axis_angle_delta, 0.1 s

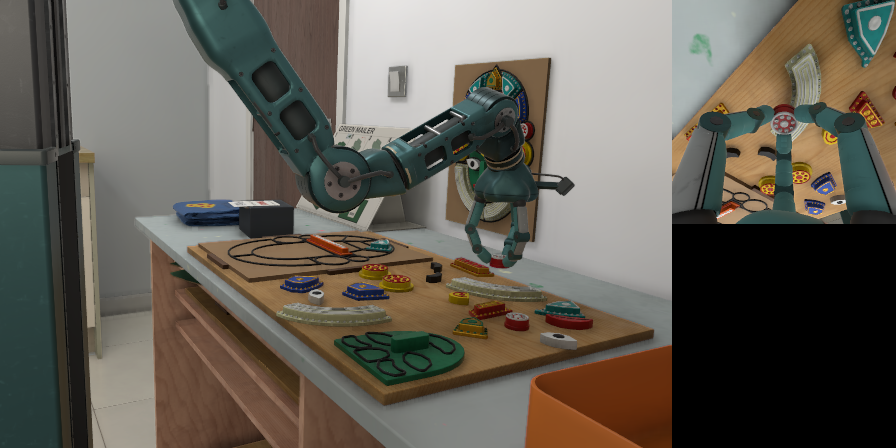R 584 67 77, 0 0 -100, -84 -54 0, 26, tips 0 -21 152, 19 11 152, -19 11 152. Base. Camera 67 -801 302, 25 95 -18, 97 -25 3

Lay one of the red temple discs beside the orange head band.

position: -3.1 5.5 0.0; rotation: 0.02 0.02 1.00 9.2; gripper: 1.2; thumb: 0.0 0.3 -0.1; index: -0.4 -0.3 -0.2; middle: 0.6 -0.4 -0.2
base: 0.0 0.0 0.0
